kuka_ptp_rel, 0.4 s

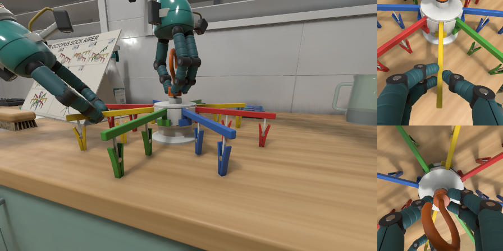R joints 114 28 -62 68 89 -104 -156, 541 29 996, 0 0 -100, -75 -67 0, 19, tips 0 -18 146, 12 19 147, -12 17 147. L joints 83 89 -60 123 105 -45 74, 479 158 954, 27 -60 -75, -91 -41 0, 3, tips 0 10 145, 12 -10 146, -12 -9 147. Torso joints 421. Base. Head 0 14. Camera 195 0 1003, 97 0 -25, 0 -100 0

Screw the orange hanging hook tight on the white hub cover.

R: PTP_REL {A1 0.07, A2 0.24, A3 -0.16, A4 0.15, A5 0.11, A6 0.08, A7 50.57}
R: GRIP(0.0)
R: SET_thumb({thumb_x 0.0, thumb_y 22.2, thumb_z -10.0})
R: SET_index({index_x 0.0, index_y -16.7, index_z -4.8})
R: SET_middle({middle_x 0.0, middle_y -12.5, middle_z -5.5})
L: PTP_REL {A1 0.05, A2 0.06, A3 0.04, A4 0.08, A5 0.00, A6 -0.02, A7 0.06}
L: GRIP(0.0)
